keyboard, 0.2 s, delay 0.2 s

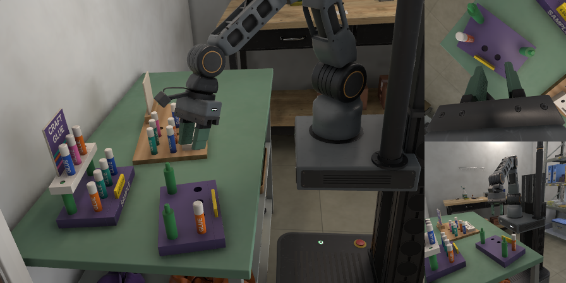R -94 478 848, -26 92 -30, -75 0 66, 33. Base. Camera 678, -5 49 87, 100 10 0

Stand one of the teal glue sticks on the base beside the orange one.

> a18 f5 w53 e8
